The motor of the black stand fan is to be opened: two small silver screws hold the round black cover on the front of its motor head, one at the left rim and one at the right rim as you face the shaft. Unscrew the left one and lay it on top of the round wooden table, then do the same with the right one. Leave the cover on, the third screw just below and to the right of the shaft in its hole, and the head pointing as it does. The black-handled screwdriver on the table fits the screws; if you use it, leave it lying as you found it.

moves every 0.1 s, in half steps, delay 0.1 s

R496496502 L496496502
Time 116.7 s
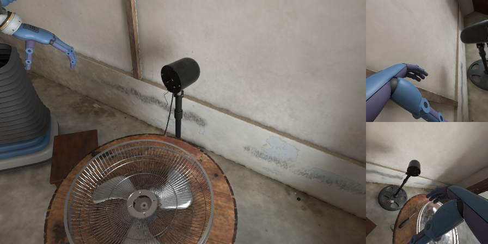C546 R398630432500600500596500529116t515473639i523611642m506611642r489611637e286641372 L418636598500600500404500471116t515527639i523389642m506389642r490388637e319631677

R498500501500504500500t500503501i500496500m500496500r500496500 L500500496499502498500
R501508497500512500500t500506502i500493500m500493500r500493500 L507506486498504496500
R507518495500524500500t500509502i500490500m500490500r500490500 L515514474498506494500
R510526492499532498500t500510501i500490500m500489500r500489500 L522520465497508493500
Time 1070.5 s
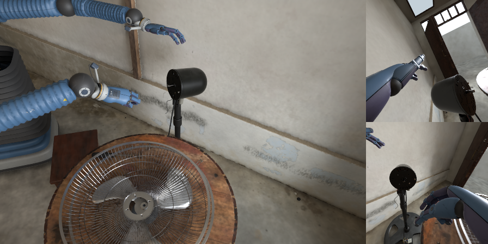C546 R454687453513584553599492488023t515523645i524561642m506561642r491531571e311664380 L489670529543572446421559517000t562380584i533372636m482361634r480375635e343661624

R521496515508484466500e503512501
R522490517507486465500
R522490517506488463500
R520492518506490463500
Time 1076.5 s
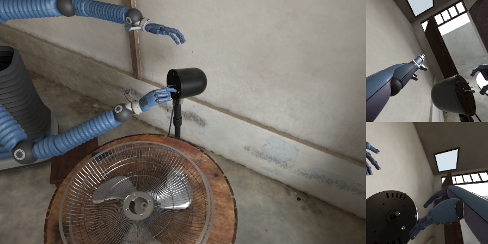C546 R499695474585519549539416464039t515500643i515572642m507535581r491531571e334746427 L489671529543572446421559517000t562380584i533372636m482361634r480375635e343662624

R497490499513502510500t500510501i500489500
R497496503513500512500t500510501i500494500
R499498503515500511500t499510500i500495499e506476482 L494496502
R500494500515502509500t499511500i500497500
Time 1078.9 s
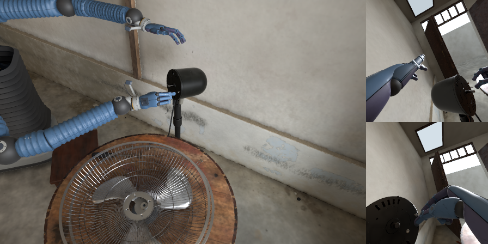C546 R499695474583521552553440440007t516524645i515556641m506535579r491532569e335713405 L490670529543572446421559517000t562380584i533372636m482361634r480375635e343662624

Rm500499502r500500501e510460494
R499492503e508458494
Re509460496
Re510464498
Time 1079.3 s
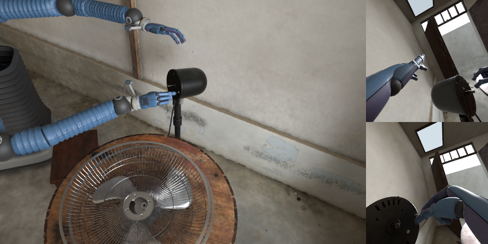C546 R499694474582521552553440440006t517526644i515558642m506535581r491531570e336703402 L489670529543572446421559517000t562380584i533372636m482361634r480375635e343661624

Re511466500
Re512466502
Re512464502
Re510464502
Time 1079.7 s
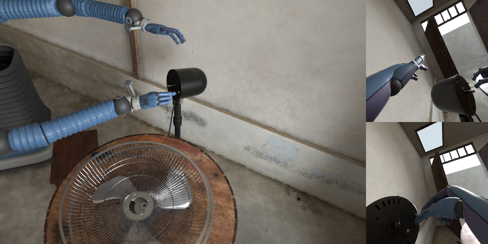C546 R499695474583521552553440440006t517526644i515558642m506535581r491531570e337695400 L490671529543572446421559517000t562380584i533372636m482361634r480375635e343662624

Re510464504
Rm500499501e514464507
Rt499498498e511466506
Re515468509
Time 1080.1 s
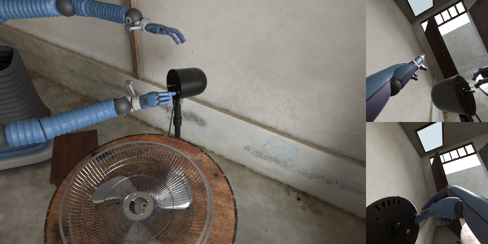C546 R499695474582521552554440440006t517526644i515558642m506535581r491531570e338685400 L489671529543572446421559517000t562380584i533372636m482361634r480375635e343661624

Re512466508
Re513466510
R496494500
hold
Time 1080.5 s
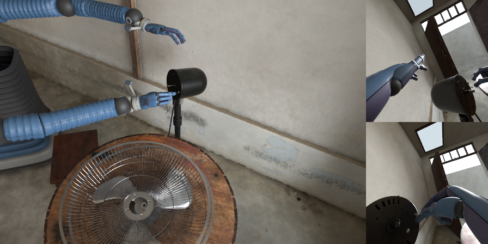C546 R499695474582521552554440440002t517529644i515558642m506535581r491531570e339677400 L490671529543572446421559517000t562380584i533372636m482361634r480375635e343662624

hold
hold
hold
hold
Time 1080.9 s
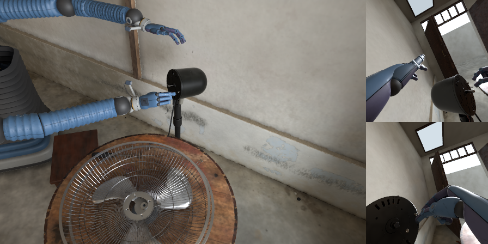C546 R499695474582522552554441440002t517529644i515558642m506535581r491531570e339677400 L490671529543572446421559517000t562380584i533372636m482361634r480375635e343662624

Rt498490499
hold
Rt497490499
Rt497490499
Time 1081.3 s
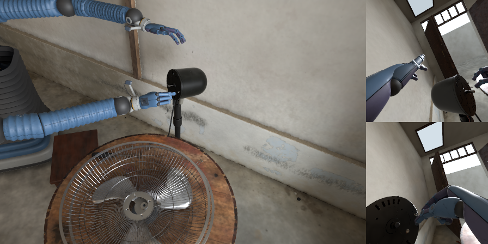C546 R499695474582522552554441440007t516525644i515558642m506535582r491531570e339676400 L489671529543572446421559517000t562380584i533372636m482361634r480375635e343662624

Rt497490499m500500499
Rt497491500
hold
hold
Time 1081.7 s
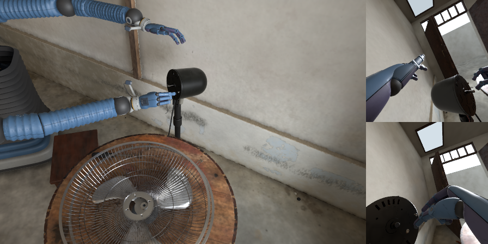C546 R499695474582522552554441440013t515518644i515558642m506533581r491531570e339676400 L489671529543572446421559517000t562380584i533372636m482361634r480375635e343662624

hold
hold
R504496505497500497500
R509498507494498496500
R512498508492496497500
